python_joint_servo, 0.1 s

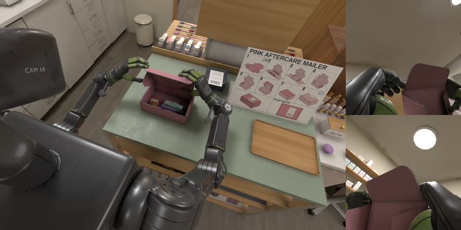R joints 34 19 -13 63 137 -72 -90, 556 -98 1033, 21 95 -23, 11 21 97, 61, tips 15 8 125, 21 85 125, 4 83 125, -12 79 122, -27 81 110. L joints 22 12 -4 81 124 -63 -85, 535 80 1033, 35 -91 -22, -13 18 -97, 65, tips 15 -7 124, 20 -88 125, 4 -87 125, -12 -87 122, -27 -89 109. Torso joints 456. Base. Camera 23 -218 1580, 53 15 -83, 35 -94 5
right.servo_j([0.586, 0.326, -0.234, 1.107, 2.384, -1.260, -1.565])
right.gripper.move(0.061)
right.move_thumb(0.015, 0.008, 0.125)
right.move_index(0.021, 0.085, 0.125)
right.move_middle(0.004, 0.083, 0.125)
right.move_ring(-0.012, 0.079, 0.122)
right.move_little(-0.027, 0.081, 0.110)
left.servo_j([0.380, 0.216, -0.066, 1.409, 2.173, -1.091, -1.492])
left.gripper.move(0.065)
left.move_thumb(0.015, -0.007, 0.124)
left.move_index(0.020, -0.088, 0.125)
left.move_middle(0.004, -0.087, 0.125)
left.move_ring(-0.012, -0.087, 0.122)
left.move_little(-0.027, -0.089, 0.109)
torso.move(0.456)
base.move(0.000, 0.000, 0.000)

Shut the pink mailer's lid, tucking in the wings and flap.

right.servo_j([0.585, 0.322, -0.234, 1.106, 2.382, -1.259, -1.573])
right.gripper.move(0.059)
right.move_thumb(0.014, 0.009, 0.125)
right.move_index(0.021, 0.084, 0.125)
left.servo_j([0.381, 0.216, -0.071, 1.411, 2.165, -1.089, -1.489])
left.gripper.move(0.066)
left.move_thumb(0.016, -0.007, 0.125)
left.move_index(0.022, -0.089, 0.125)
